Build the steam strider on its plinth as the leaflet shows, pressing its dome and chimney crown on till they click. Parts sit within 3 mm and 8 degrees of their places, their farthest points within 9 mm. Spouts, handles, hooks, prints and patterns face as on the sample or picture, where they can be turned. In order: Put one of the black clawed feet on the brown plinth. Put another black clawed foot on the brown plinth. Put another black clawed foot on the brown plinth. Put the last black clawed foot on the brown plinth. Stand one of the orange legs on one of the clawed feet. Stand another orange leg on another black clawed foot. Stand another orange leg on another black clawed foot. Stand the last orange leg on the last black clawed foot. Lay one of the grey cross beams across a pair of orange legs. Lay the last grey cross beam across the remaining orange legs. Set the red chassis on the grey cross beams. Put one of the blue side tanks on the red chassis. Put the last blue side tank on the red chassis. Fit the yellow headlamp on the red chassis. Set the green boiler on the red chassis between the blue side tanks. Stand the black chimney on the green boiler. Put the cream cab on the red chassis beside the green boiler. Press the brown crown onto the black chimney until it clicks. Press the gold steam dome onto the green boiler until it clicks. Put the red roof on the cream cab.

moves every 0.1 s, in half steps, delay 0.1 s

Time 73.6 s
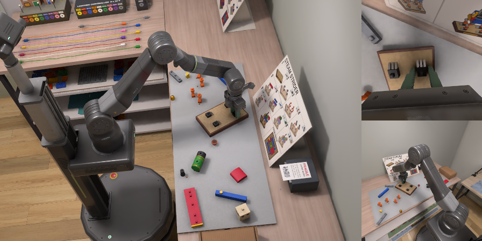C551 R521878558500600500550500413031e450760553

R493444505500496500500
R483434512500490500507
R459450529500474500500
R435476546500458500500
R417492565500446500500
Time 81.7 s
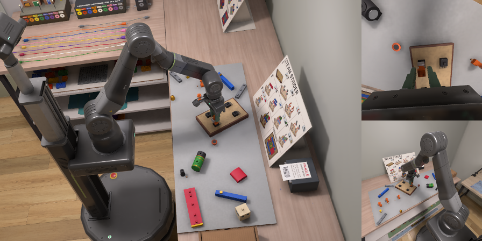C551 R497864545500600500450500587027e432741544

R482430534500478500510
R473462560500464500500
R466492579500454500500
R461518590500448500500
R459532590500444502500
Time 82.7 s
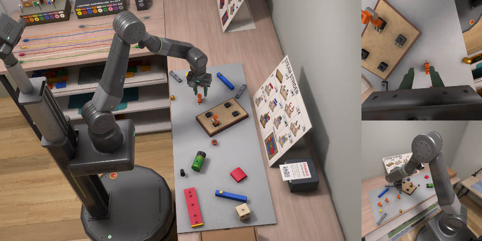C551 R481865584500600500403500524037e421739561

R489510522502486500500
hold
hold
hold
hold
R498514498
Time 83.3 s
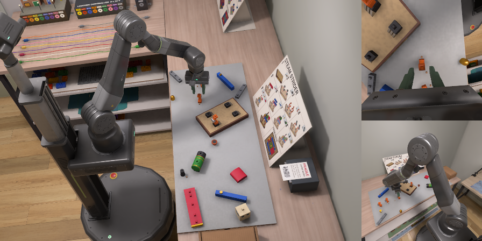C551 R479868588500600500401500514037e421741565

R498530498
R498542498
R498546498
R498544498
R498536498
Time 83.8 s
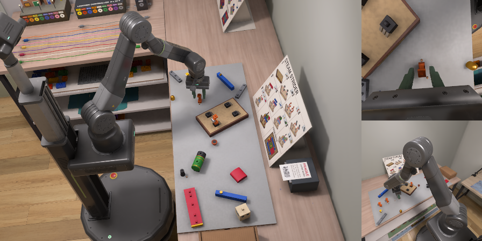C551 R479878588500600500401500514037e425745568

R498524498
R498512498500500500463
R498504498
R500502498
R500502498
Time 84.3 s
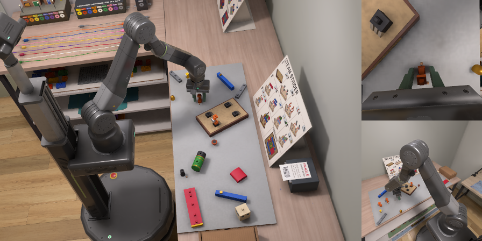C551 R479883588500600500401500514037e428748571

hold
hold
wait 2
R498484498
R501464496500502500500
R517438490500514500500
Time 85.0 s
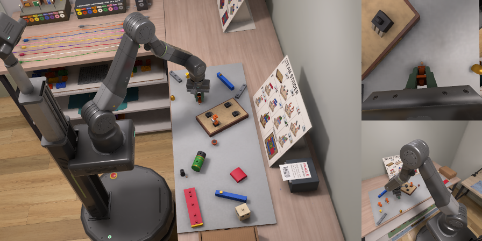C551 R479881588500600500401500515017e428748570

R536422481500528500500
R559432472500546500500
R578454464500562500500
R592478458500570500500
R593494456500572498500
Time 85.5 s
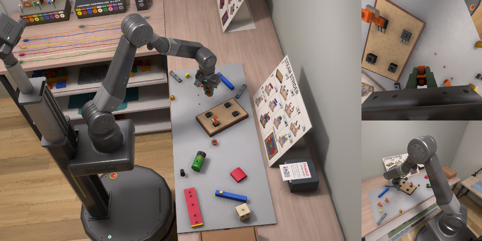C551 R494865582499600500415499552017e428744562

R584504461500564498500
R568510467500554498500
R544516478500536500500
R521520487500518500500
R507512495
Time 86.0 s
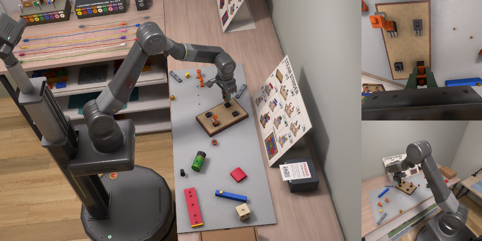C551 R513868573499600500449499586017e440752559

R502504498500502498500
hold
hold
R496504499
R494510499
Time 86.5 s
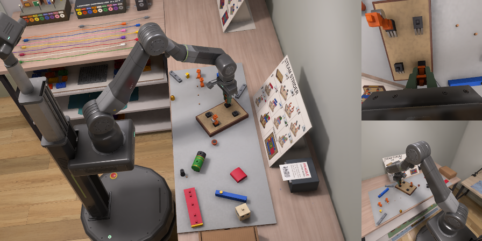C551 R513870573500600500451500587017e442754559

R496510500
R498506500
R500504500
R500506500
R500514498
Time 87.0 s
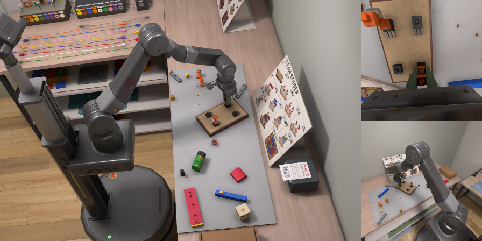C551 R513872573500600500451500587017e442755559

R496520499
R496516499
hold
hold
R496506499500500502510
R496500499
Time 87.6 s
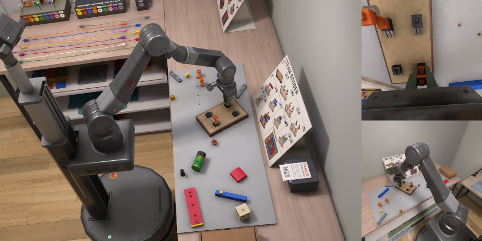C551 R513874573500600500451500587017e443756560

hold
R496500499500500500500
hold
R498494498
R498482498
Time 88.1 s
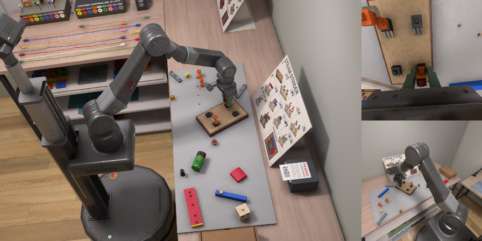C551 R513874573500600500451500587027e443756560

R500466498
R500440498
R498422500
R495428507500498500500
R488450518500492500510
